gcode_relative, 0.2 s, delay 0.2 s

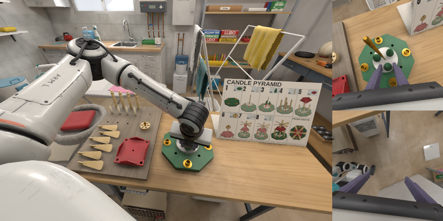R 222 -458 133, 0 0 -100, 1 -100 0, 128. L 458 124 66, 34 8 -94, 22 -97 0, 39. Base. Head 31 39. Camera 143 45 511, 66 40 -63, 52 -85 0

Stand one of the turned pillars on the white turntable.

T2 G91 G1 X-4.8 Y-1.1 Z12.8 A0.0 B0.0 C0.0 S38.8
